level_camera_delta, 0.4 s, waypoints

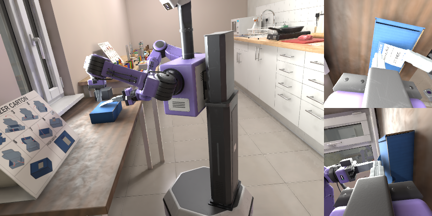R -333 363 1288, -96 14 23, 14 99 0, 0. L -419 346 1270, -9 100 0, 100 9 -4, 0. Base. Camera 453, -4 33 94, 99 12 0

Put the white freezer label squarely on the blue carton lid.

R500511499500500500499 L507530506500500490500 B500500500
